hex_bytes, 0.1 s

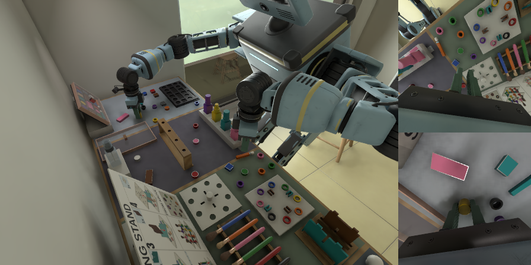R -326 647 837, 1 100 -1, -1 1 100, 26. L 130 494 462, 0 100 0, -24 0 -97, 12. Base. Camera 666, -2 68 73, 100 3 0

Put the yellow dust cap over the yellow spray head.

7F38017A9800800800D5D800800800800800800E42800800800
